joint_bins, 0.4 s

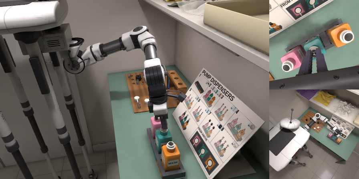R joints 3 107 94 98 83 83 -85, 593 -423 164, 16 -4 -99, -26 -96 0, 11. Torso joints 680. Base. Camera 406 -1012 703, 11 85 -52, 98 -17 -6

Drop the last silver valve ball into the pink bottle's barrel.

128 128 128 128 128 128 128 50 128 128 128 128
